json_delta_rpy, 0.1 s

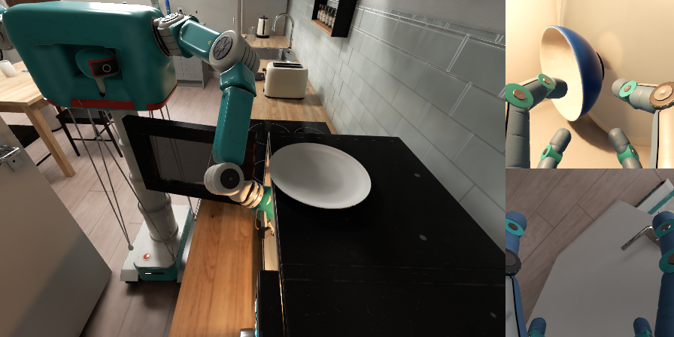R 326 -600 1380, 0 0 -100, 0 100 0, 126, tips 0 -73 123, 72 0 123, 0 72 123, -72 0 123. L 509 637 1056, -2 81 -59, 71 -40 -57, 55, tips 0 34 123, 34 0 123, 0 -34 123, -34 0 123. Camera 871 514 1510, -77 2 -64, -1 100 4

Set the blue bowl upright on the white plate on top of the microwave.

{"left": {"position": {"x": -0.8, "y": 8.8, "z": -7.1}, "rotation": {"roll": 0.1, "pitch": 0.0, "yaw": 0.4}, "grip": 0.44}}
